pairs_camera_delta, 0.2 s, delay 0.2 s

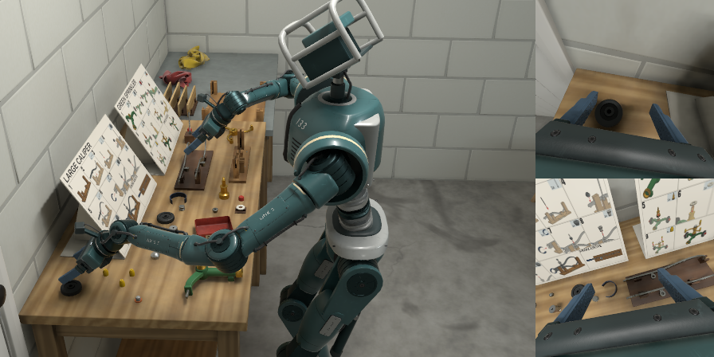R -248 -120 2038, -70 57 43, 12 -51 86, 110. L -527 238 1663, -78 49 39, 11 -50 86, 91. Base. Camera 1111, 1 -86 -51

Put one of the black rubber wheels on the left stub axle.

R: position x=+0 y=+0 z=+0 rotation rx=-0.1 ry=-0.1 rz=+0.1 | L: position x=-1 y=+21 z=-15 rotation rx=+0.0 ry=-3.0 rz=-1.8 | base forward=+0 left=+0 turn_left=+0.0
